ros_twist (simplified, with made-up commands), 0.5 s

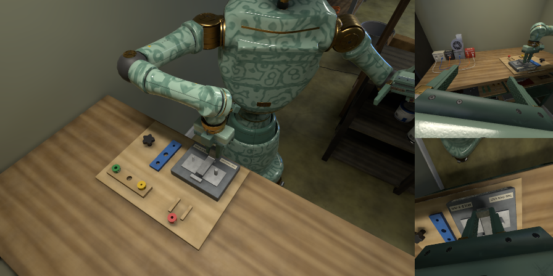R 485 -211 86, 1 2 -100, 53 85 2, 25. L 449 291 258, 70 -69 -17, -71 -66 -25, 110. Base. Camera 971 -220 750, -63 -1 -78, -3 100 0

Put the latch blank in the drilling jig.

right_twist: {linear: {x: -0.003, y: -0.012, z: -0.012}, angular: {x: 0.22, y: -0.15, z: 0.00}}
right_gripper: {position: 0.016}
left_twist: {linear: {x: 0.000, y: 0.000, z: 0.000}, angular: {x: 0.00, y: 0.00, z: 0.00}}
left_gripper: {position: 0.110}
cmd_vel: {linear: {x: 0.000, y: 0.000}, angular: {z: 0.000}}
